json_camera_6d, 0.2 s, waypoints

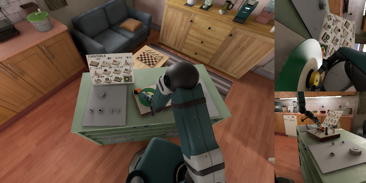R 91 25 908, 37 -13 92, -85 -44 28, 19, tips 15 23 124, 15 69 125, 7 45 62. Base. Head 32 58. Camera 904, 0 -53 -85
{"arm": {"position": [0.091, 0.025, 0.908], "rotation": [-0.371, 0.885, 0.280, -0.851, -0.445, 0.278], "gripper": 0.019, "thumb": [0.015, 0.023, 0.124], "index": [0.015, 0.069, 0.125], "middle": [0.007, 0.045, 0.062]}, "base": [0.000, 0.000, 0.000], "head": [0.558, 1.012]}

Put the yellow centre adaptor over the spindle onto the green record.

{"arm": {"position": [0.091, 0.026, 0.910], "rotation": [-0.366, 0.888, 0.279, -0.853, -0.439, 0.281], "gripper": 0.005, "thumb": [0.014, 0.023, 0.124], "index": [0.015, 0.068, 0.125], "middle": [0.007, 0.045, 0.062]}, "base": [0.000, 0.000, 0.001], "head": [0.561, 1.012]}
